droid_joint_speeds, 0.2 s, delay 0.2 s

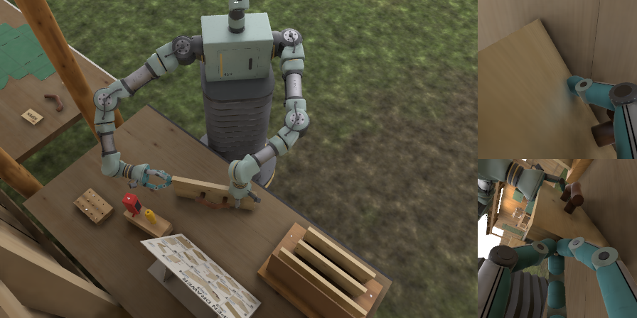R joints 58 66 -101 69 -143 -83 71, 469 -331 877, 31 95 -9, -2 -9 -100, 1, tips 0 -9 145, 7 3 146, -8 3 145. L joints 79 0 -96 61 -125 94 16, 555 -42 821, 1 -1 -100, 96 -30 1, 11, tips 0 19 145, 4 -9 140, -5 -9 141. Torso joints 358. Base. Camera 1151 -135 2141, -51 7 -86, 11 99 2

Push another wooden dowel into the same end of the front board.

[0.00, 0.00, 0.00, 0.01, 0.00, 0.01, -0.01, 1.00, 0.000, 0.000, 0.000, 0.008, -0.001, 0.003, 0.003, 0.005, 0.003, 0.00, 0.00, 0.00, 0.00, 0.00, 0.00, 0.00, 0.70, 0.000, 0.000, 0.000, 0.000, 0.000, 0.000, 0.000, 0.000, 0.000, 0.000, 0.000, 0.000, 0.00]
